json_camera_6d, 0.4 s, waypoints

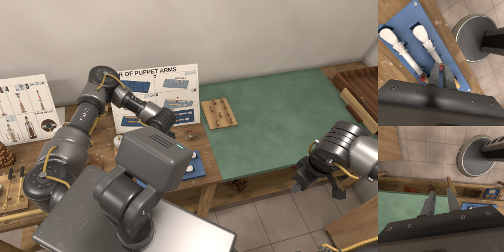R 345 187 801, -5 60 80, -84 41 -36, 28. L -82 184 1092, 7 66 75, -52 66 -54, 11. Base. Camera 1047, 5 -60 -80
{"right": {"position": [0.345, 0.187, 0.801], "rotation": [0.542, 0.688, -0.483, -0.839, 0.409, -0.358], "gripper": 0.028}, "left": {"position": [-0.082, 0.184, 1.092], "rotation": [0.854, 0.348, -0.386, -0.515, 0.664, -0.542], "gripper": 0.011}, "base": [0.000, 0.000, 0.000]}

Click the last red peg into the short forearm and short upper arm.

{"right": {"position": [0.345, 0.187, 0.802], "rotation": [0.542, 0.688, -0.484, -0.839, 0.409, -0.359], "gripper": 0.028}, "left": {"position": [-0.078, 0.186, 1.095], "rotation": [0.855, 0.347, -0.386, -0.514, 0.668, -0.539], "gripper": 0.000}, "base": [0.000, 0.000, 0.000]}
